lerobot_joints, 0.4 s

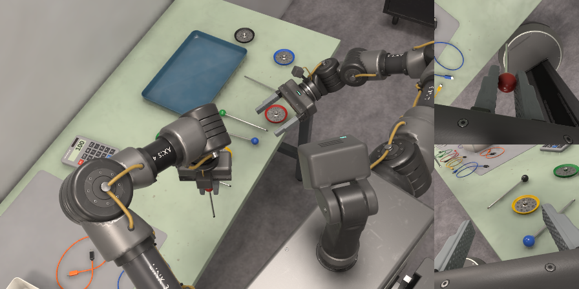R joints 55 80 -83 104 -11 42 -122, 468 -345 956, 30 91 -29, 94 -33 -4, 84. L joints 125 -3 -98 108 -69 30 153, 391 -30 1097, 0 0 -100, -77 -64 0, 20. Torso joints 729. Camera -100 374 2199, 42 -38 -83, -75 -66 -7
{"right_j1.pos": 55.4, "right_j2.pos": 80.3, "right_j3.pos": -82.8, "right_j4.pos": 103.8, "right_j5.pos": -10.7, "right_j6.pos": 42.2, "right_j7.pos": -121.7, "right_grip.pos": 76, "left_j1.pos": 125.2, "left_j2.pos": -2.6, "left_j3.pos": -97.8, "left_j4.pos": 107.9, "left_j5.pos": -69.1, "left_j6.pos": 30.5, "left_j7.pos": 153.5, "left_grip.pos": 18, "t1.pos": 728.9}

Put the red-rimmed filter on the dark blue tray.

{"right_j1.pos": 65.5, "right_j2.pos": 80.3, "right_j3.pos": -86.8, "right_j4.pos": 90.8, "right_j5.pos": -28.7, "right_j6.pos": 41.2, "right_j7.pos": -130.9, "right_grip.pos": 76, "left_j1.pos": 125.0, "left_j2.pos": -2.6, "left_j3.pos": -97.8, "left_j4.pos": 108.0, "left_j5.pos": -69.1, "left_j6.pos": 30.3, "left_j7.pos": 153.5, "left_grip.pos": 0, "t1.pos": 730.1}
